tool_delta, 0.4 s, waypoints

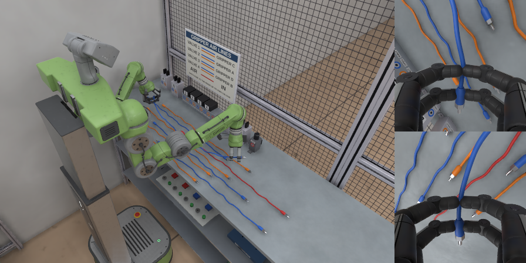R 199 1109 994, 5 96 -28, 15 27 95, 0, tips 19 -8 129, 18 7 130, -18 10 128, -18 -13 129. L -255 1107 1471, 35 94 4, -93 35 -12, 0, tips 19 8 130, 18 -5 129, -18 -11 128, -18 12 129. Base. Camera 1217, 0 68 73, 100 -1 0

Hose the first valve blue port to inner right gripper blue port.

R505504496501499500501t500520485i500470475m500472479r500530477 L494504501500501500500t500479483i500529475m500528478r500470477 B500516500
